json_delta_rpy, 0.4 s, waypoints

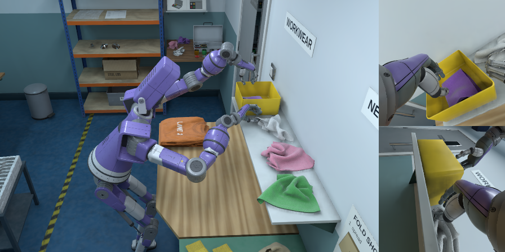R 684 -7 1200, 90 7 -43, 20 81 56, 24, tips 15 27 125, 21 66 126, 3 66 125, -13 67 121. L 659 159 1322, 14 0 -99, -99 0 -14, 30, tips 15 -24 124, 21 -69 126, 4 -69 125, -13 -70 122. Base. Camera 249 -1475 2141, 4 83 -56, 100 -5 1

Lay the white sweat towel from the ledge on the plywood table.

{"right": {"position": {"x": 1.9, "y": 0.4, "z": -0.4}, "grip": 0.14, "thumb": {"thumb_x": 0.0, "thumb_y": 6.0, "thumb_z": 0.0}, "index": {"index_x": 0.0, "index_y": -6.0, "index_z": 0.0}, "middle": {"middle_x": 1.0, "middle_y": -4.0, "middle_z": 1.0}, "ring": {"ring_x": 0.0, "ring_y": -4.0, "ring_z": 0.0}}, "left": {"position": {"x": 0.0, "y": 0.0, "z": 0.1}, "thumb": {"thumb_x": -0.1, "thumb_y": -0.2, "thumb_z": 0.0}, "index": {"index_x": 0.0, "index_y": 0.1, "index_z": 0.0}, "middle": {"middle_x": 0.1, "middle_y": -0.3, "middle_z": 0.2}, "ring": {"ring_x": 0.0, "ring_y": 0.2, "ring_z": 0.0}}, "base": {"forward": -0.1, "left": 0.0, "turn_left": 0.0}}
